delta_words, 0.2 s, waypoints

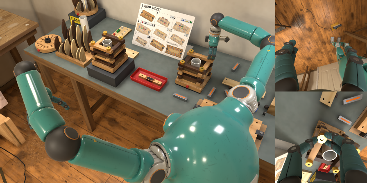R 379 927 1147, 0 100 -1, -12 -1 -99, 16, tips 0 -17 144, 12 16 146, -12 16 146. L -391 754 602, 0 100 1, 84 -1 54, 126, tips 0 75 145, 12 -74 147, -12 -74 147. Base. Camera 1112, -4 73 69, 100 5 0

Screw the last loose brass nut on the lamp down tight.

R right 1 up 1 near 1 cw 53 close 15t500517493i500486495m500487495 L right 0 tipaway 0 B500500500
